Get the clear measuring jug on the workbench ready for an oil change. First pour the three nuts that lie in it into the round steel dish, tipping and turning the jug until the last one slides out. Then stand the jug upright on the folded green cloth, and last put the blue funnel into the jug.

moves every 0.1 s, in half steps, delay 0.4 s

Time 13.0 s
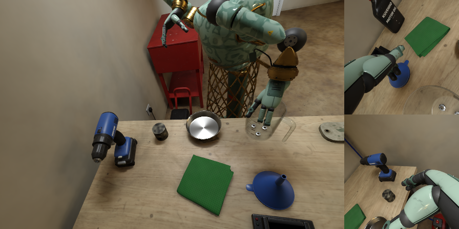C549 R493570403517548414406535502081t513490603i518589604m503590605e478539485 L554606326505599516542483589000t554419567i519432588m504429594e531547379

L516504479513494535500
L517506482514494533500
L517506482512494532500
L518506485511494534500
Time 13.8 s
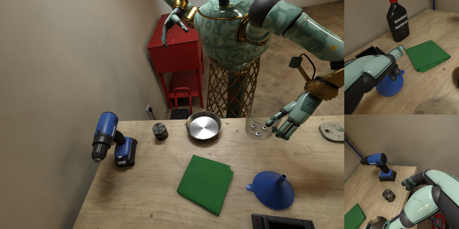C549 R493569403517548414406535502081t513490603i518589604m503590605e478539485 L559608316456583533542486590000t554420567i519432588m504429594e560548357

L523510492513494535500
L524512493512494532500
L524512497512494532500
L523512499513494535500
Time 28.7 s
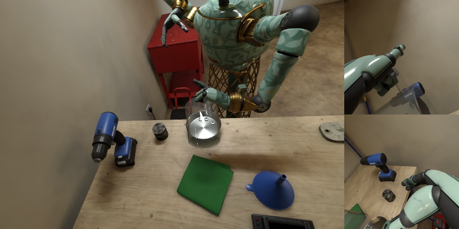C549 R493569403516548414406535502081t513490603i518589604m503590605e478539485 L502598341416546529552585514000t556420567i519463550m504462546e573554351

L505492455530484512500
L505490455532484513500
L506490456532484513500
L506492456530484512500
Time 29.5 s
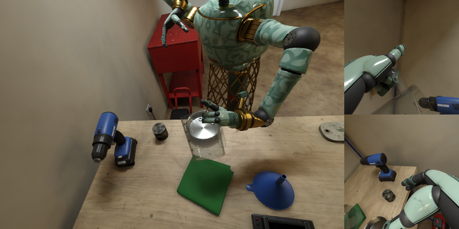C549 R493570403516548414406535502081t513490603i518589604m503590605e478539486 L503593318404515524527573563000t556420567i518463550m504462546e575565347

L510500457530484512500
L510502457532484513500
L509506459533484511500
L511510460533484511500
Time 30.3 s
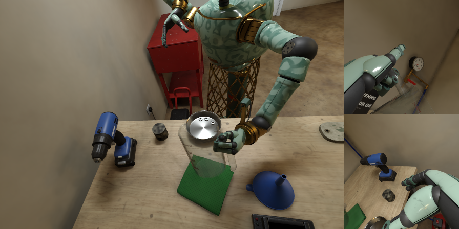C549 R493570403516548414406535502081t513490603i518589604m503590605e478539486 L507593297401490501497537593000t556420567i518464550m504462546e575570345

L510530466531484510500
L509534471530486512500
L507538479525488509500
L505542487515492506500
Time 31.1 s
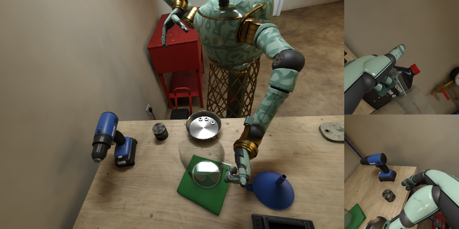C549 R493570403516548414406535502081t513490603i518589604m503590605e478539486 L511606280406478473474492596000t556420567i518464550m504462546e570577344

hold
hold
hold
L501504503502498501500
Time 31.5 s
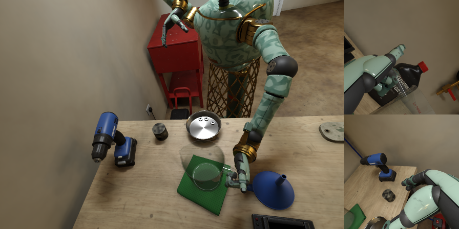C549 R493570403516548414406535502081t513490603i518589604m503590605e478539486 L511611279407478472473490596000t556420567i518464550m504462546e567581344

L502512501502496501500
L502520501502496501500
L503528504503494502500
L503524504
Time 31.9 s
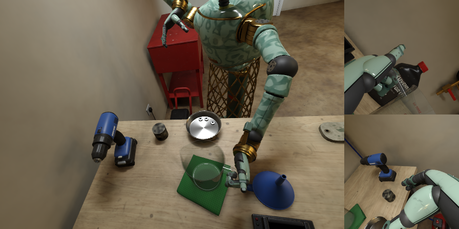C549 R493569403516548414406535502081t513490603i518589604m503590605e478539486 L511611279407478471473490596000t556420567i518464550m504462546e567581344

L501514503i501499497m500498497
L498512503i500500507m500502507
L496512503i500491526m500496529
Li500471537m500472545
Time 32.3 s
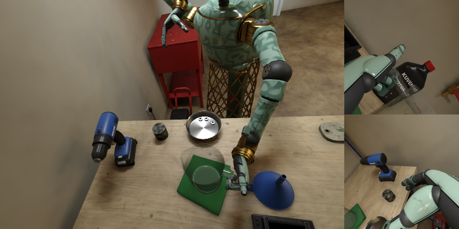C549 R493569403516548414406535502081t513490603i518589604m503590605e478539486 L511616278408477467470488594000t556420567i518464550m504462546e565585344

Li501469531
Li501475515m500474521
Lt499500500m500487506
Li500496500m500492502
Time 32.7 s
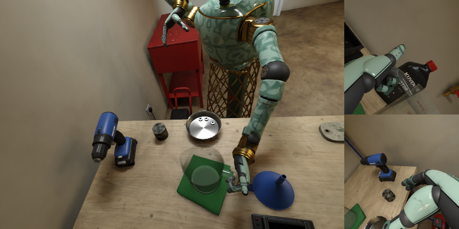C549 R493570403516548414406535502081t513490603i518589604m503590605e478539485 L511618278408478467470487594000t555420567i518458573m504461572e563587345

Lm500494501
hold
L501498503
hold
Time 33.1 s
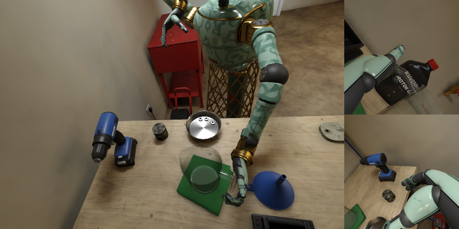C549 R493569403516548414406535502081t513490603i518589604m503590605e478539486 L511618278408477467470487594000t554420567i519433588m504433593e564587345

hold
hold
hold
hold
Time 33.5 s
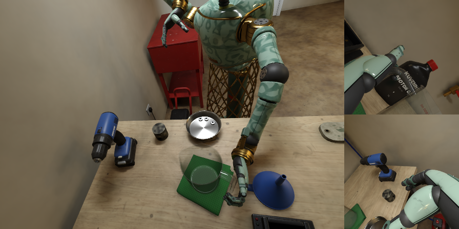C549 R493570403516548414406535502081t513490603i518589604m503590605e478539485 L511618278408477467470487594000t554420567i519432588m504429593e564587345

hold
hold
hold
hold
hold
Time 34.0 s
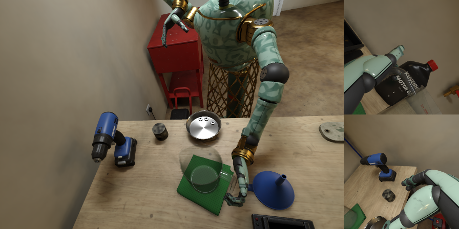C549 R493569403517548414406535502081t513490603i518589604m503590605e478539486 L511618278408477467470487594000t554420567i519432588m504429593e564587345

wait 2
L506496501
L512492495
L521484491
L528474486
L535460483
L540448481
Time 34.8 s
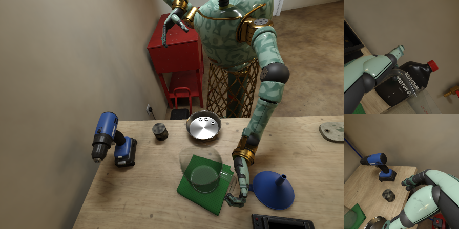C549 R493569403516548414406535502081t513490603i518589604m503590605e478539486 L512617278408477467470487594000t554420567i519432588m504429593e564587345

L540440481
L539438483
L529452489
L519470495
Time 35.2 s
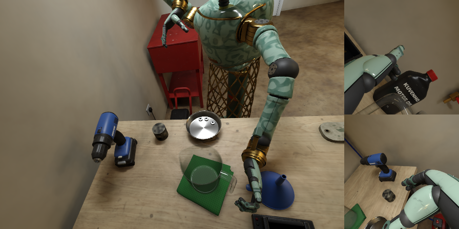C549 R493570403517548414406535502081t513490603i518589604m503590605e478539486 L518611273408477467470487594000t554420567i519432588m504429593e569583344

L509484500
hold
hold
hold
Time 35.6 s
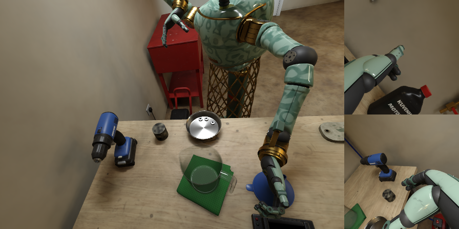C549 R494569403517548414406535502081t513490603i518589604m503590605e478539486 L526600269408477468470487594000t554420567i519432588m504429593e577577345

hold
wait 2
L502496505
hold
hold
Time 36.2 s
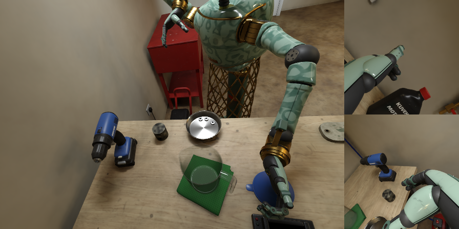C549 R493569403516548414406535502081t513490603i518589604m503590605e478539486 L526599269408477467470487594000t554420567i519432588m504429593e578576345

hold
Lt506508505i500498505m500499501
Lt510531521i499491514m500495505
Lt496558534i499482516m500489509
Lt465576533i499481510m499484510
Lt452565519i499489503m499489506
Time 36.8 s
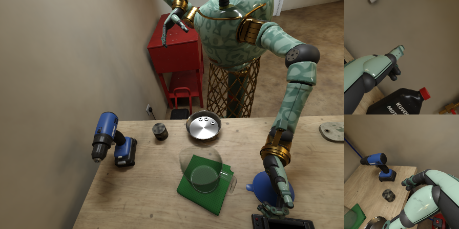C549 R493570403516548414406535502081t513490603i518589604m503590605e478539486 L526599269408477467470487594000t554420567i519432588m504429593e578576345

Lt460540506
Lt479520497m500497501
Lt492508498m500497501
Lt496504499
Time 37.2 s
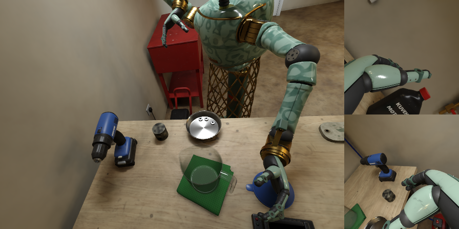C549 R493569403516548414406535502081t513490603i518589604m503590605e478539486 L526599269408477467470487594055t545481604i518412604m504416603e578576345

L503498506t498492501i500504501m500506500
L509500509500500496500t499484501i500511501m500512500
L517500510501498489500i500514501m500512500
L533502514504496480500t500489500i500512500m500512500
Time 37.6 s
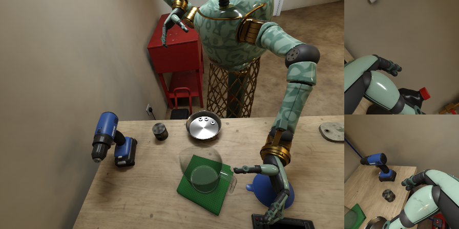C549 R493569403516548414406535502081t513490603i518589604m503590605e478539486 L526599269408477467470487594081t514510604i518411604m503411605e578576345

L546506521507498474500t500489500i500511500m500512500
L550508525508498470500t500493500i500511500m500512500
L548508529510498466500t500494500i500504500m500505500e538462521
L547506531510498466500i500504500m500505500e507438520
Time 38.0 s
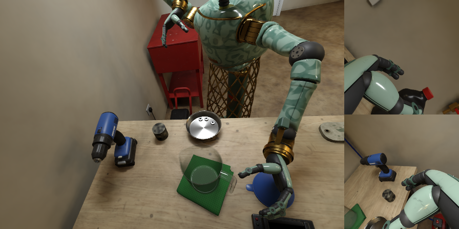C549 R493570403517548414406535502081t513490603i518589604m503590605e478539486 L529600270407483466468488594061t513496605i518423606m503422605e581575345

L552504529510496466500t500493499i500504499m500502499e485426519
L552502529508496465500t500499500i500502500m500502500e469428519
L552500529508496465500t500492499i500506499m500503500e460436519
L551502528510496466500t500502500i500499500m500500501e455446519
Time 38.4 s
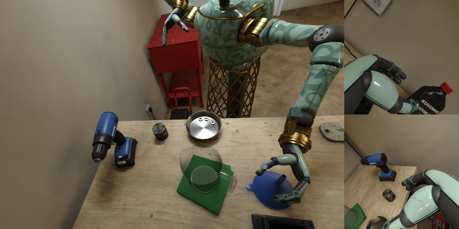C549 R494569403516548414406535502081t513490603i518589604m503590605e478539486 L539603274407507464464489593042t513487605i518433606m503433605e592569350

L550504530510498466500i500499500e450456516
L549508532510498466500m500499500e445466513
L545510530510496466500e444476510
L534516526509496468500e453488506
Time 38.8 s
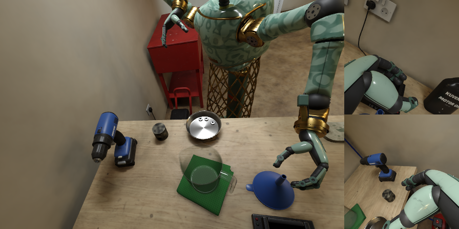C549 R493570403517548414406535502081t513490603i518589604m503590605e478539486 L551605280413533463459493591033t513482604i517438605m503436605e587553354

L522522519508498470500e463496500
L510520510505498478500
L502514505503498486500
hold
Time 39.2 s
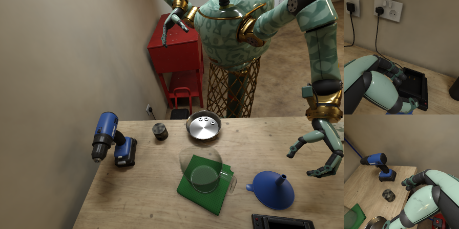C549 R493569403516548414406535502081t513490603i518589604m503590605e478539485 L562608286426557464455497589038t513486604i517436605m503435605e576545358

L500502504501500498500
hold
hold
hold
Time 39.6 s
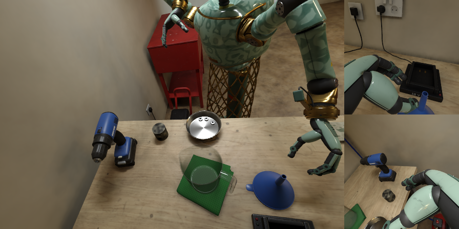C549 R493570403516548414406535502081t513490603i518589604m503590605e478539485 L564612288435568466454501589038t513486604i517435605m503435605e570544358

hold
L499498502
L498500499
hold
L501498503
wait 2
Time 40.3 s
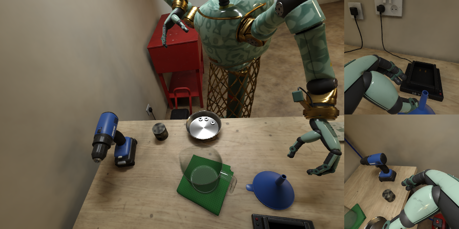C549 R493569403516548414406535502081t513490603i518589604m503590605e478539485 L564612288436569466454500589038t513486604i517435605m503435605e570544358

L496504503t500497500i500501500m500501500
L491508500t501487498i500508499m500504499
L484516496t500496500i500502500m500501500
L477524492t500488498i500508499m500505499
L474528490500502500500t499502501i500501501m500502501
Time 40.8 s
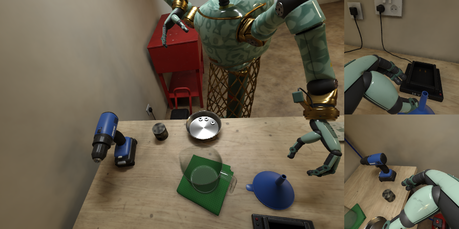C549 R493569403516548414406535502081t513490603i518589604m503590605e478539485 L564613287436569466454500589038t513486604i517435605m503435605e570544358

L475526491t500496500i500504500m500502500
L479522493t501488497i500509498m500505499
L484516496t500504501i500499500m500501500
L489510499
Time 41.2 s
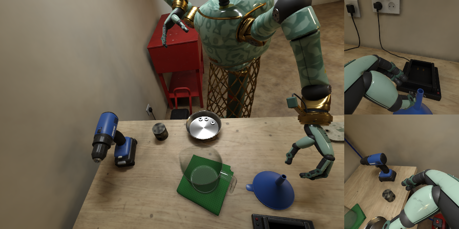C549 R493569403516548414406535502081t513490603i518589604m503590605e478539485 L560616286436569466454500589027t513478604i517440605m503438605e567547356

L493506501t499511502i500493501
Lt500505500i500497500
Li500499500
hold
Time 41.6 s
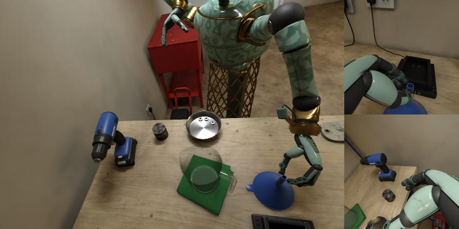C549 R493570403516548414406535502081t513490603i518589604m503590605e478539486 L555622283435569467455500589017t513473603i518445604m503442605e564552353

hold
Lt500496500i500503500m500504500
Li500504500m500505500
Lt500496500i500504500m500505500
Lt500496500i500504500m500505500
Li500504500m500505500
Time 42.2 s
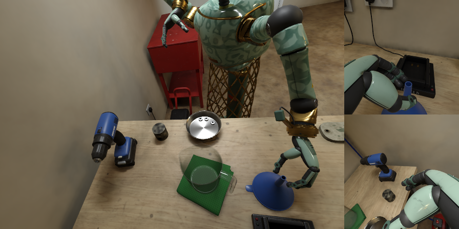C549 R493569403516548414406535502081t513490603i518589604m503590605e478539485 L555622283435569467454500589028t513481604i518441605m503441605e564553352

Lt500497500i500504500m500505500
Lt500497500i500504500m500505500
Lt500497500i500505500m500505500
Lt500501500i500501500m500505500
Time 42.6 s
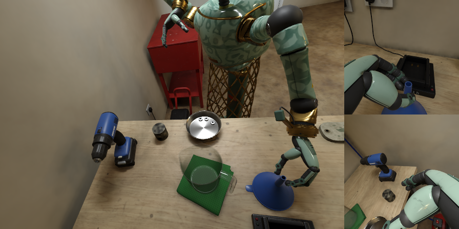C549 R493569403516548414406535502081t513490603i518589604m503590605e478539485 L555622283435569467454500589017t513476604i518445605m503447605e564553352

L501500503t500499500i500501500m500501500
Lt500494499i500503499m500501499
Lt501487496i500507497m500502498
Lt501485496i500509497m500503498
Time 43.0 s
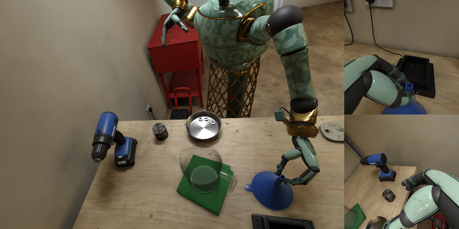C549 R493569403516548414406535502081t513490603i518589604m503590605e478539485 L555622283435569467454500589011t513474605i518449606m503452606e564553352

Lt501487496m500504498
Lt501487496i499509497m500505498
hold
hold
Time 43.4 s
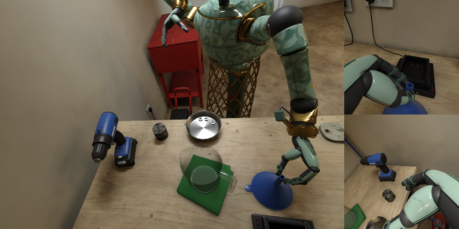C549 R493569403516548414406535502081t513490603i518589604m503590605e478539485 L555622283435569467455500589009t513473604i518450605m503452605e564553352

R498498499t500508501i500492501m500492500 L500490504
R497496494499500502500t500512501i500488501m500488500 L501478507500502500500
R493494484t500512501i500487501m500488500 L499456513500508500500
R489490475500498504500t500512500i500489500m500488500 L498434520500514500500
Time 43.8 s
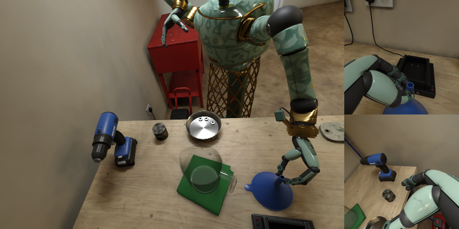C549 R493569403516548414406535502081t513490603i518589604m503590605e478539485 L555622283435569467454500589008t513472604i518450605m503453605e564553352

R486488472t500512500i500489500m500488500 L495414529499522502500e535448540
R486488472498498503500t500511500i500490500m500488500 L492406539499528502500e516450545
R484490471497498505500t500508500i500496500m500497500 L483408548498530499500e485458547
R483490470t500502500i500498500m500498500 L473416553501530498500e459468546
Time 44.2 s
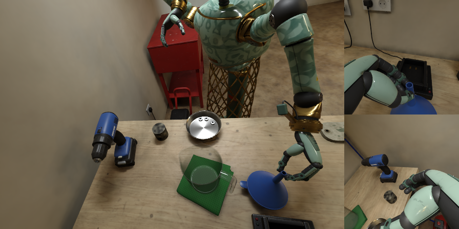C549 R492568400516548414406534501063t513501605i518576606m503578605e478539484 L554616284434569470458500591007t513472604i517450605m503454605e566549355

R482492467500500504500t500505499i500495499m500497499 L460424556500530500500e445478541
R482496467499500506500t501516497i500487498m500492499 L449432559502530501500e453480540
R482502471499498506500t500503500i500497500m500498500 L443444562502530501500e454486541
R483508477499498506500t500497501i500503501 L436454565500530500500e459490541
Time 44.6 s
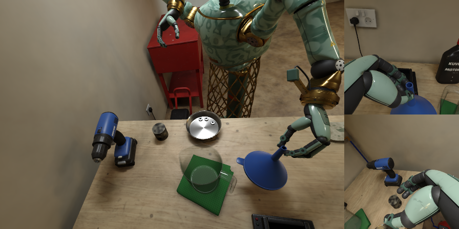C549 R489566392516549414405530500042t513513605i518567606m503567605e478539479 L552596293429568483477501597007t513472604i517450605m503454605e569537365

R481516480498498508500 L428464568500532500500
R479520484498496508500i500504500 L422474566499532502500
R478526486498496508500t500498500 L417484566501530503500
R478528486498498508500 L416492565502530501500
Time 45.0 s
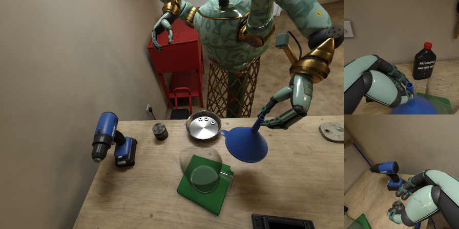C549 R484566385515550414404527499028t513521604i518559605m503563605e477539473 L540582306427569499498500600007t513472604i517450605m503454605e558532375

R478528486500498509500 L415500563500532500500
R477528487500496509500 L416506561500532500500
R478528490500496509500 L414512560500530500500
R479530493499496511500 L414514560501530503500e476510510
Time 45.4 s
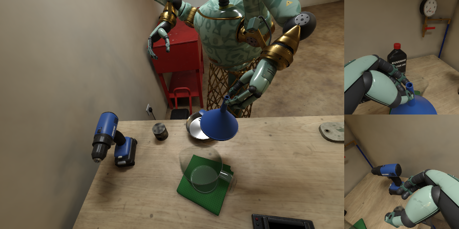C549 R479571380514549414402521496038t513514605i518565605m503565605e475541470 L523577320429569515520500598007t513472604i517450605m503454605e552530385

R481532494499496511500 L414518560501530503500e477512504
R482530492499496511500 L413522557499530502500
R483530489499496511500 L414526555500530500500e473518492
R486530483499498511500 L414528555502530501500e480516482
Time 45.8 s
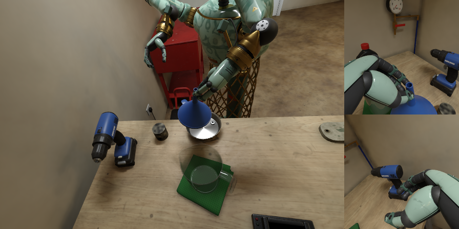C549 R474577377513550414401514494038t513514605i518565605m503565605e473544467 L505579333434569530542500591007t513472604i517450605m503454605e546531391

R491526479497498510500 L419528551501528503500e485516473
R495520476498498508500 L426526546499526502500e479522472
R501512482499498506500 L445520533499518502500e481520476
R501506489500498504500 L467512523502512501500e490514476
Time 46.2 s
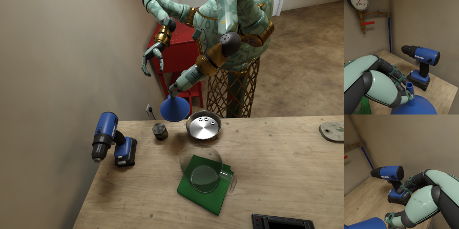C549 R470584374511550414401506490038t513514605i518565605m503565605e470548464 L486584345443569544561500579007t513472604i517450605m503454605e541534392

R504502497 L486504513e495510481
R503500502 Le497508489
L503500504499500502500
hold
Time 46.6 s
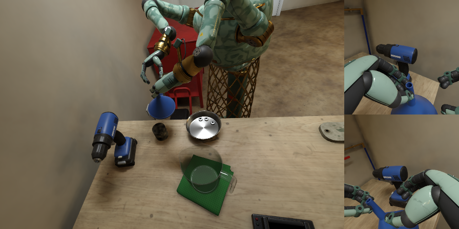C549 R468588369510550414401500489038t513514605i518565605m503565605e470552459 L472589354451569553573500568007t513472604i517450605m503454605e538537388

hold
Lm501502500
hold
L503502502
